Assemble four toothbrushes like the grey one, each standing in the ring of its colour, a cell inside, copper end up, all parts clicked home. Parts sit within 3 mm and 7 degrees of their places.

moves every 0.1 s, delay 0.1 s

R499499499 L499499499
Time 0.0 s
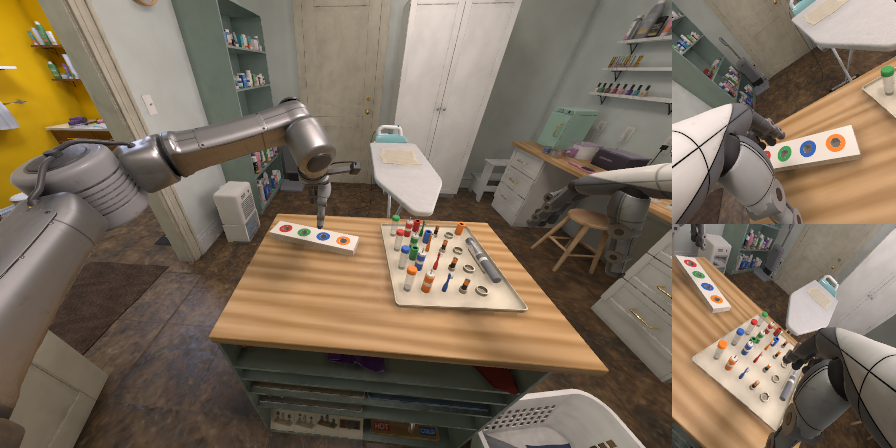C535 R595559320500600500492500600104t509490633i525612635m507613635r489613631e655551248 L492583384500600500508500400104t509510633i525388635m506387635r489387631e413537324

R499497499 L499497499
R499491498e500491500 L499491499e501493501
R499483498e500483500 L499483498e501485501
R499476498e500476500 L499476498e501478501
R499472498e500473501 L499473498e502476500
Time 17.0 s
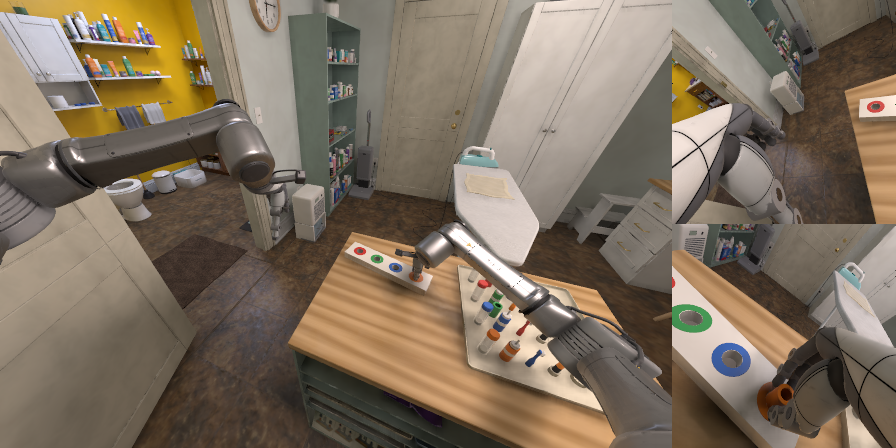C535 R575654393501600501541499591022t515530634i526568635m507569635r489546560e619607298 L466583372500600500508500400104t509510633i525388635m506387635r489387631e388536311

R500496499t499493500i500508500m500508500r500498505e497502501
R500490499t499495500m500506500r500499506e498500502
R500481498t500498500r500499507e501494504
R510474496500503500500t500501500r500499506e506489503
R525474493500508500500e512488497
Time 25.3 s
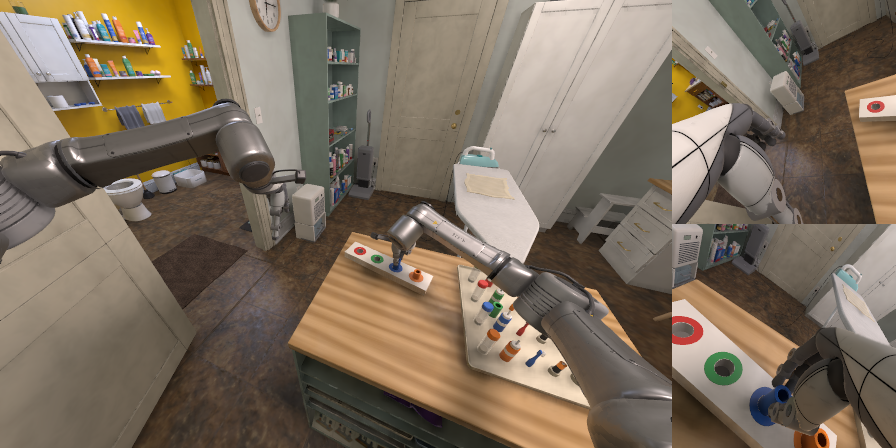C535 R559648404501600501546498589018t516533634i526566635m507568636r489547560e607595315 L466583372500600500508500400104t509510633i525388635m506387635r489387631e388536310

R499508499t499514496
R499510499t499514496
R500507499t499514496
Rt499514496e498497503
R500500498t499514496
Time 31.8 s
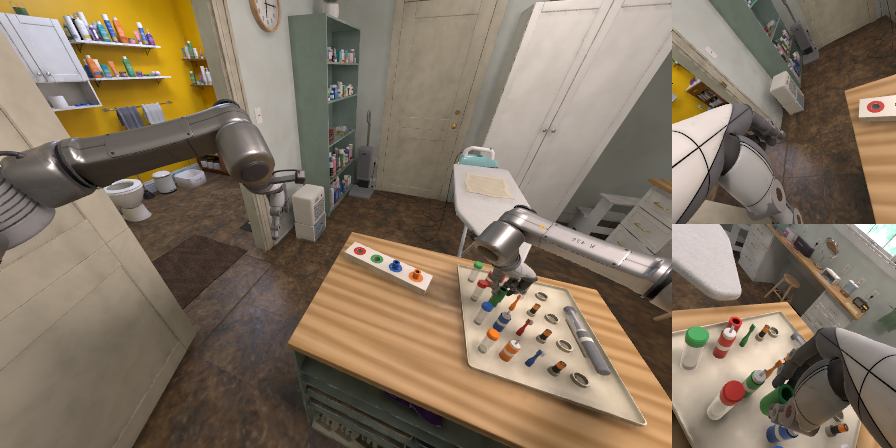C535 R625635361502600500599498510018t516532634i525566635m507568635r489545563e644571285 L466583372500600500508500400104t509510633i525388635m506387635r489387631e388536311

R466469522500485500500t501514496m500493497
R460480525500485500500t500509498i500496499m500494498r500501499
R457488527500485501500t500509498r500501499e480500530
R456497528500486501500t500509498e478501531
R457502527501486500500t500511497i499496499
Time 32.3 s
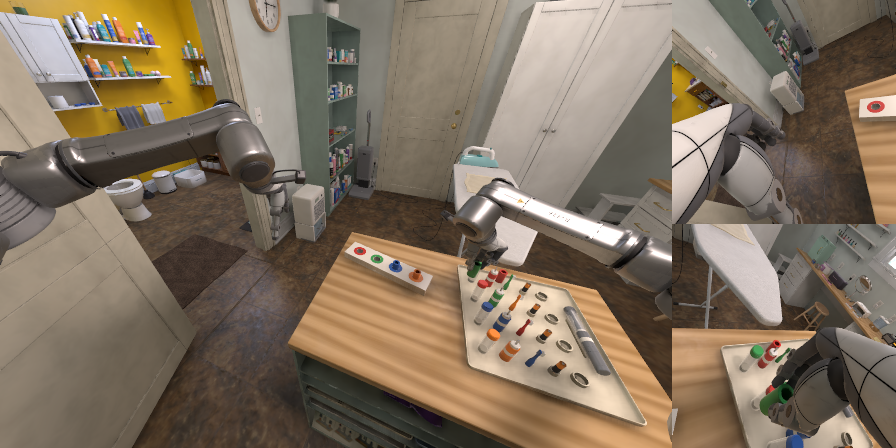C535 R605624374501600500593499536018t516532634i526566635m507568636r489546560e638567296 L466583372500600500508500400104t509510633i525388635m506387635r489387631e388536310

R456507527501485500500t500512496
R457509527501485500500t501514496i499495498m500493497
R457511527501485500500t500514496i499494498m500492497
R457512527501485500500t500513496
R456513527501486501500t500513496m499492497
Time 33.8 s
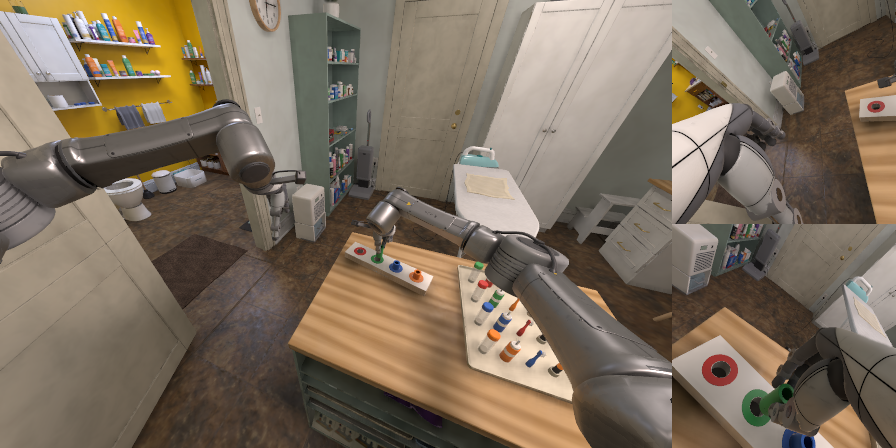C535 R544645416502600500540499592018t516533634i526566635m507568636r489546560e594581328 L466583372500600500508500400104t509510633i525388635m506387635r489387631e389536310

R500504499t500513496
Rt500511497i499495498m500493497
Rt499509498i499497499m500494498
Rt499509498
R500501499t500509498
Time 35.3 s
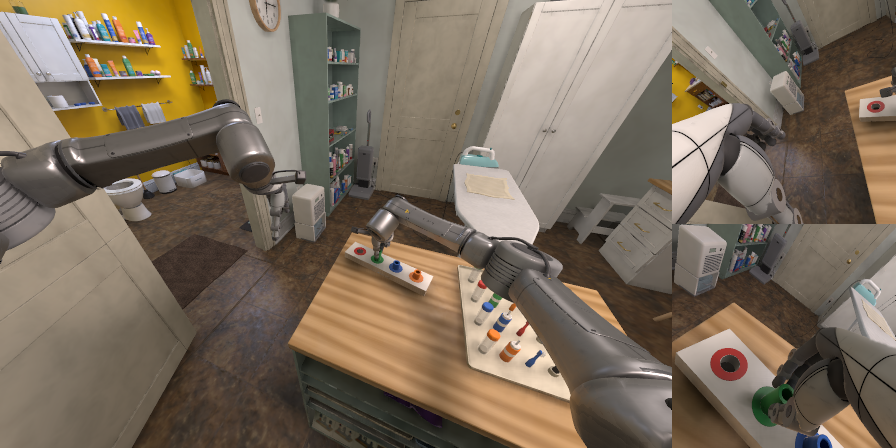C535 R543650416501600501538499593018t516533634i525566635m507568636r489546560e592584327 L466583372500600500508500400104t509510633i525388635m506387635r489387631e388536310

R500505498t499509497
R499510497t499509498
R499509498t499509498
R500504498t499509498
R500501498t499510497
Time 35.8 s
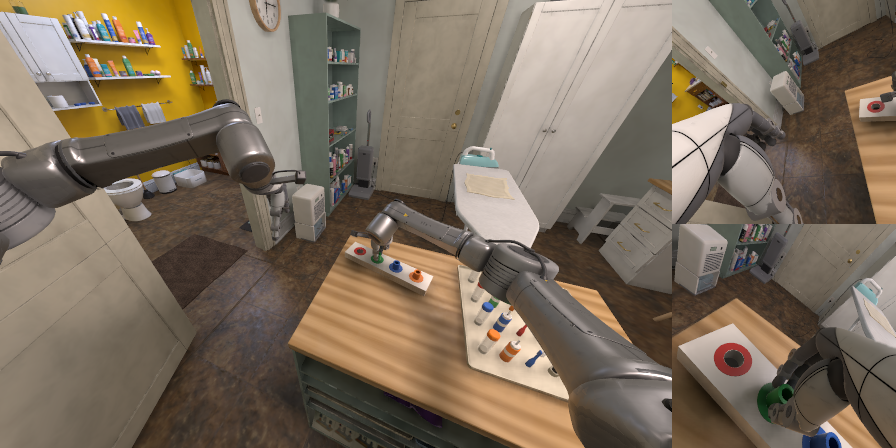C535 R543654416501600501537499593018t516532634i525566635m507568636r489546560e592586327 L466583372500600500508500400104t509510633i525388635m506387635r489387631e388536310

Rt499510497
Rt499510497
Rt499509498m500494497
R500499499t499509498
Rt499509498
Rt499505499i500498500m500497499
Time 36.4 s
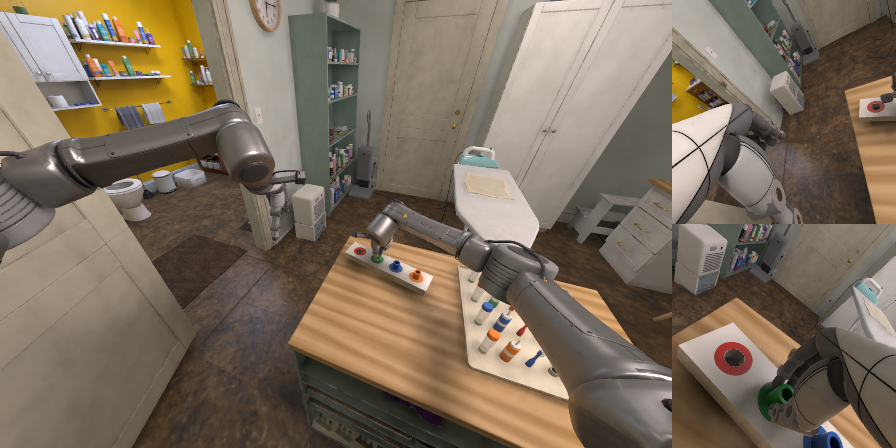C535 R543654416501600501537499593018t516532634i525566635m507568635r489546560e592586327 L466583372500600500508500400104t509510633i525388635m506387635r489387631e388536310

R500498499t500501500i500501500m500500501
Rt500500499m500501501
R500499498t500499500i500501500m500501500
Ri500501500
R500499499t500499500i500502500m500501499
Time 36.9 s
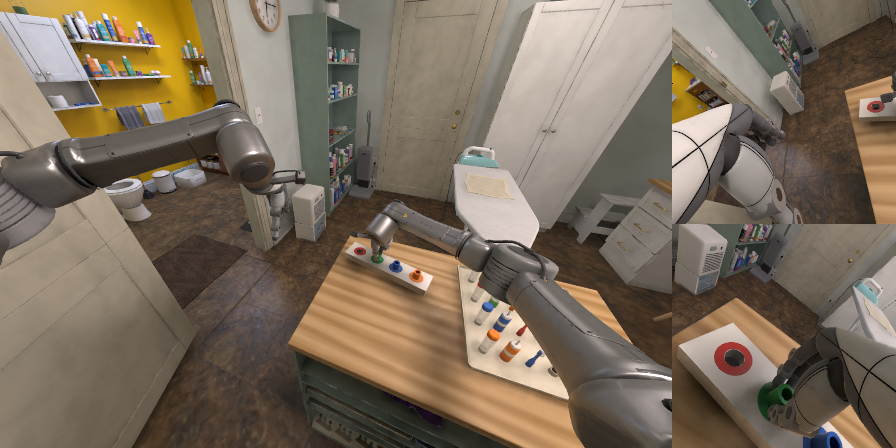C535 R543654416501600501537499593021t515531634i526567635m507570636r489546560e592586327 L466583372500600500508500400104t509510633i525388635m506387635r489387631e388536310

R500498499t499496500i500505500m500505500r500500501
R500497499t499494500i500508500m500507500r500498505
R500490499r500499506
R501479498t500498500r500499506e502495501
R512473496r500499506
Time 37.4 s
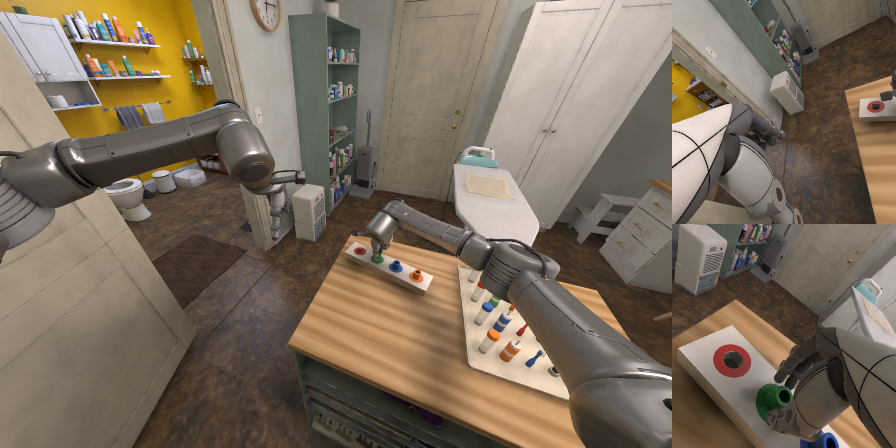C535 R543651416501600501537499593034t514525634i526575635m507576636r489545565e592585327 L466583372500600500508500400104t509510633i525388635m506387635r489387631e388536310

R530475493500502500500r500499505
R544481490500503500500m500499500
R551489488500503500500
R555493488500503500500
R555493489499503500500
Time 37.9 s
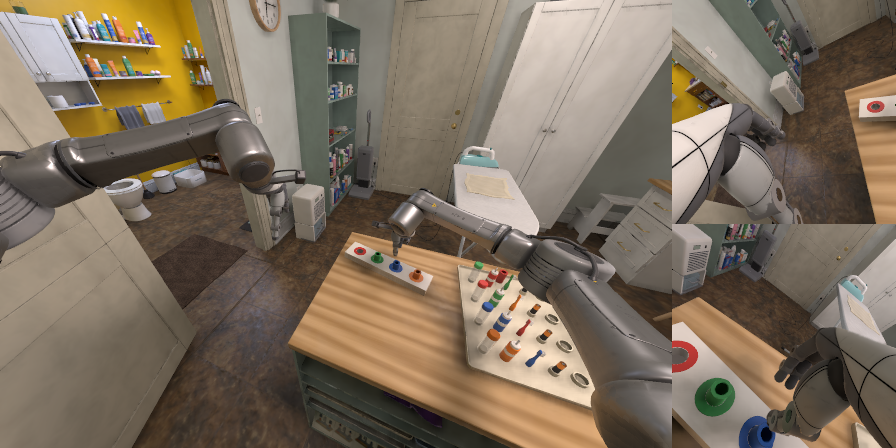C535 R566641411501600502542498591034t514525634i526576635m507576636r489544571e611579320 L466583372500600500508500400104t509510633i525388635m506387635r489387631e388536310

R553494488499503500500e530496479
R553493488500503500500
R553494488500503500500
R554493488500503500500
R554493488500503500500
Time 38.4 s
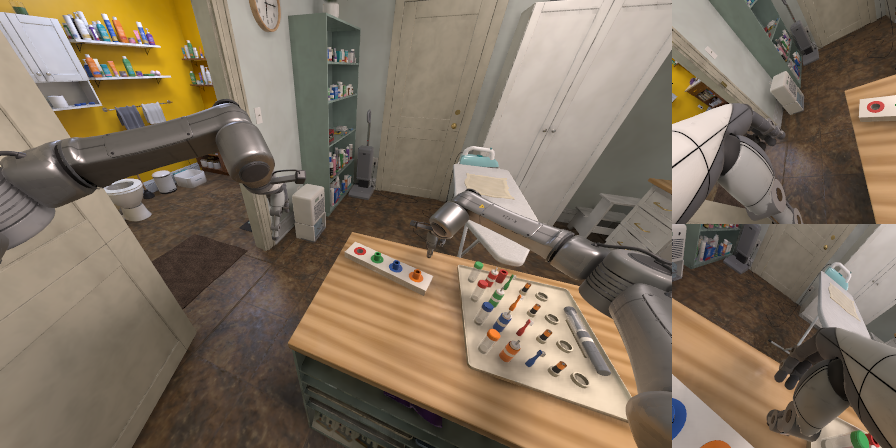C535 R592639406501600501546498589034t514525634i526576635m507576636r489544571e624575310 L466583372500600500508500400104t509510633i525388635m506387635r489387631e388536310

R553493488500503500500
R553494488500504500500
R553493488500504500500
R553493488500503500500
R553493488500503500500
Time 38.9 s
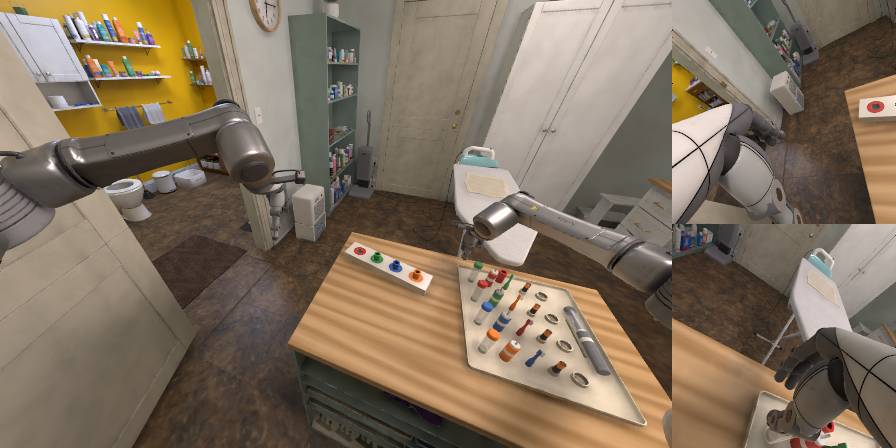C535 R621636400501600501551499586034t514525634i526576635m507576636r489544571e636569297 L466583372500600500508500400104t509510633i525388635m506387635r489387631e388536310

R553496488500503500500
R553500488500503500500
R548508489500503500500
R540518490501503499500
R527524493501503499500e498519500
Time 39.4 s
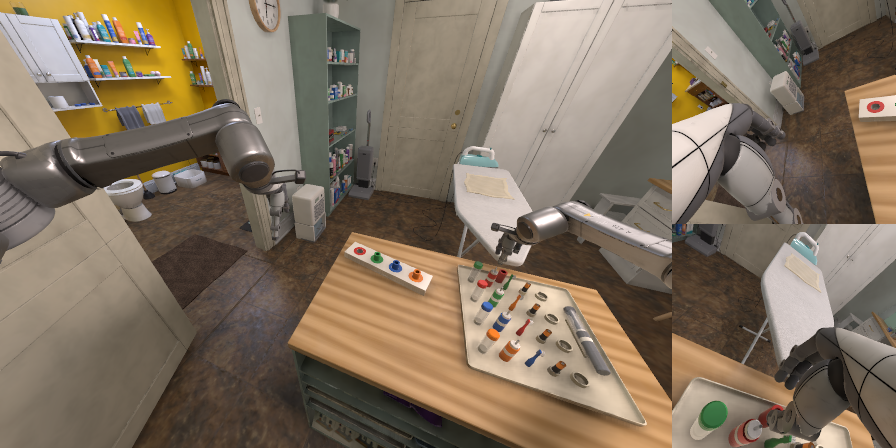C535 R650639394501600501556499583034t514525634i526576635m507576636r489544571e643568288 L466583372500600500508500400104t509510633i525388635m506387635r489387631e388536311

R514525496500503500500e495519503
R505519497
R500508498
hold
hold
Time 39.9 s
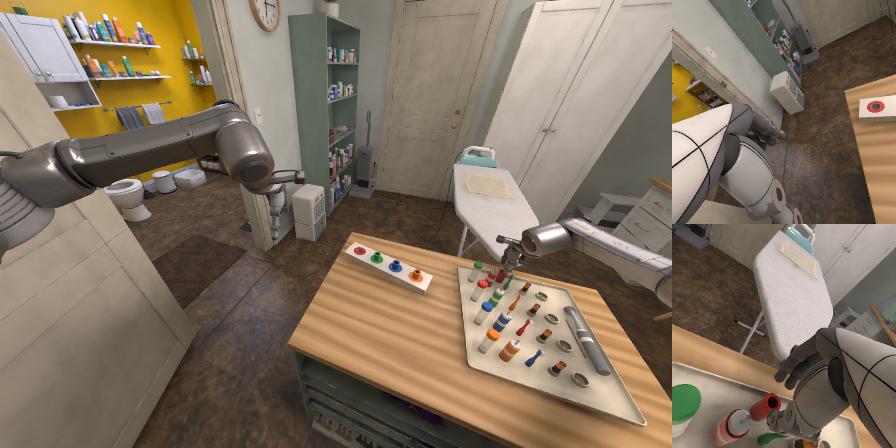C535 R654647393500600501558499581034t514525634i526576635m507576636r489544571e642573287 L466583372500600500508500400104t509510633i525388635m506387635r489387631e388536310

hold
R499507499
R498516499
R498518498
R498514499
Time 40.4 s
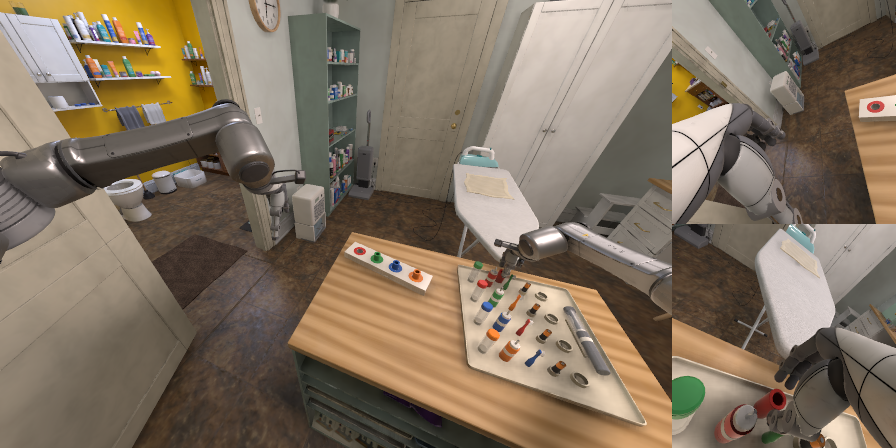C535 R654652393500600501558499581034t514525634i526576635m507576636r489544571e641574288 L466583372500600500508500400104t509510633i525388635m506387635r489387631e388536310

R499507499
hold
R499498498
hold
Rt500501500i500498500m500497500
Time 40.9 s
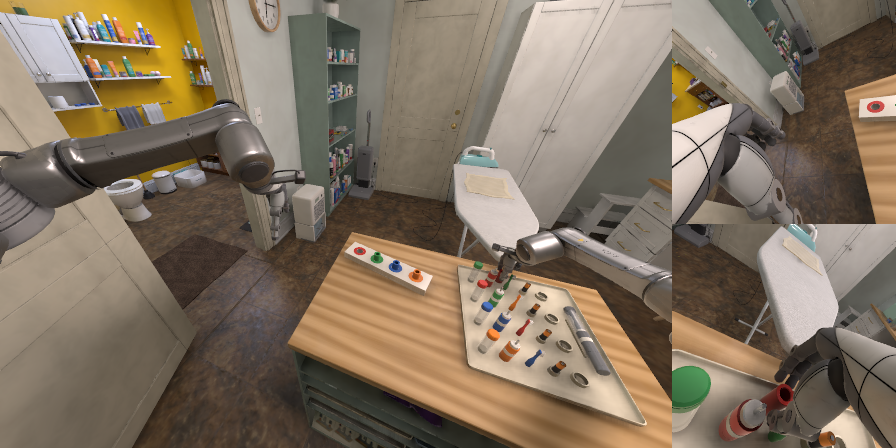C535 R654655393500600501558499581034t514525634i526576635m507576636r489544571e640576289 L466583372500600500508500400104t509510633i525388635m506387635r489387631e388536310

Rt501505500i500495500m500494500
Rt501508500i500492500m500491499
Rt502510500i500490500m500494499
Rt501509500i500495500m500494500
Rt500499500i500499500m500499500
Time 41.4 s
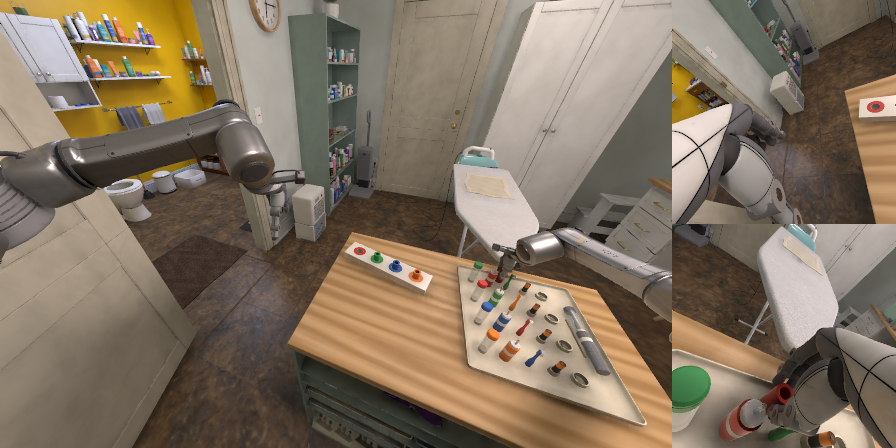C535 R654655393500600501558499581020t515532635i526568636m507569635r489544571e640576289 L466583372500600500508500400104t509510633i525388635m506387635r489387631e388536310

Rt500505498i499498499m499497499
Rt501510496i499495498m499495497r500500497
R499497499t501515495i499493498m499493497
R499489499t501514496r500500497
R498479499t501513497i499493498r500500497
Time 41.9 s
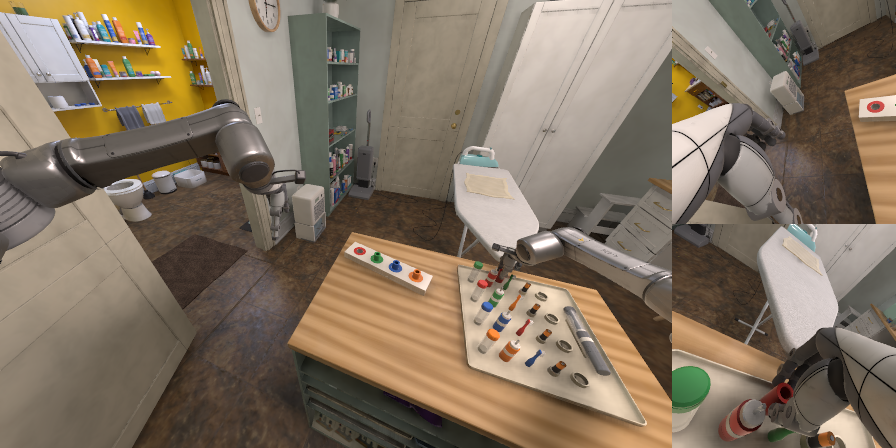C535 R654655393500600501558499581018t516533634i526567635m506567635r489544568e640576289 L466583372500600500508500400104t509510633i525388635m506387635r489387631e388536310

R495467499500498499500t501513497r500500497
R491458500500496500500t501513497r500500497
R482455503500494500500t501513497r500501497
R472456506500493500500t500513496r500501497
R462464509500493500500t500513496r500501497
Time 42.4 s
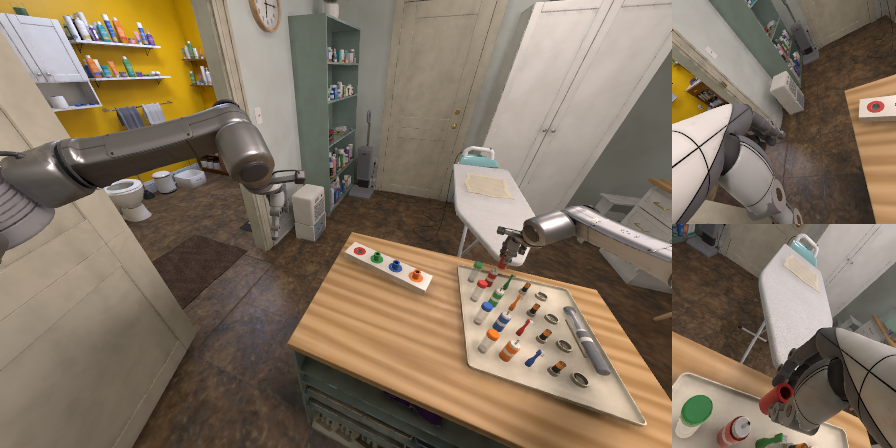C535 R649636395501600501553498585018t516533634i526567635m506567635r489545564e643568287 L466583372500600500508500400104t509510633i525388635m506387635r489387631e388536311

R455473511500494500500t500513496
R450483512499494501500t500513496r500501498
R448490513499494501500t500513496
R447497513500493500500t500512496r500501499
R447501513500493500500t500512497
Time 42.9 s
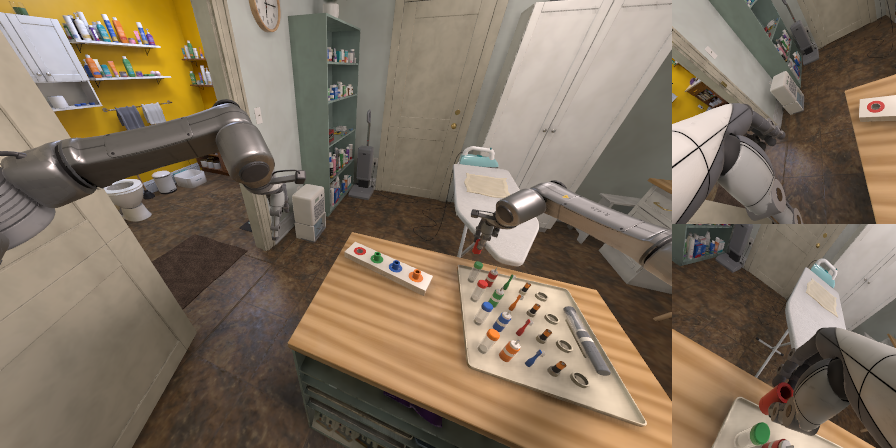C535 R624626401501600501543499590018t516533634i526567635m506567635r489546560e640564293 L466583372500600500508500400104t509510633i525388635m506387635r489387631e388536310

R448503513500494500500t500512497
R447505513500494500500t500513497
R447506512500493500500t500513496
R448506512501493500500t500513496e474514526
R448506512501494500500t500513496e472515525
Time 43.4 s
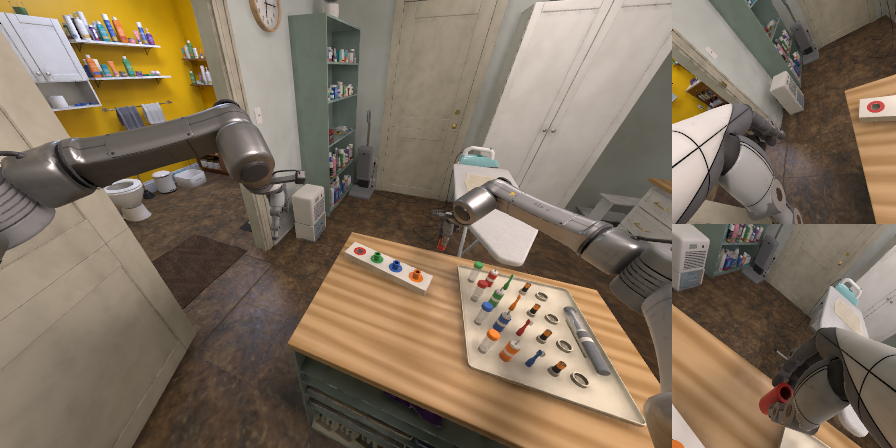C535 R594629410501600501530499595018t516533634i526567635m506567635r489546560e628570308 L466583372500600500508500400104t509510633i525388635m506387635r489387631e388536310

R448506512500494500500t499512496e470513525
R447506513500493500500t499512496e467510526
R448506513501493500500t499513497e466509525
R447506513501494500500t499513497e464510523
R448506512500494500500t499513497
